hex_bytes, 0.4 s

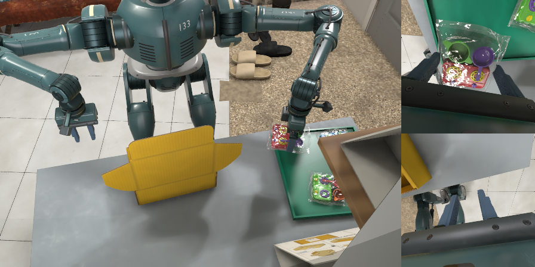R -364 924 718, 0 100 0, -98 0 -18, 37. L 285 976 760, -1 100 -1, -20 -1 -98, 101. Base. Camera 1824, -1 79 62, 100 1 0

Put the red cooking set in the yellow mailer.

800800800800800800AA956889172A8087FBB9B254800800800
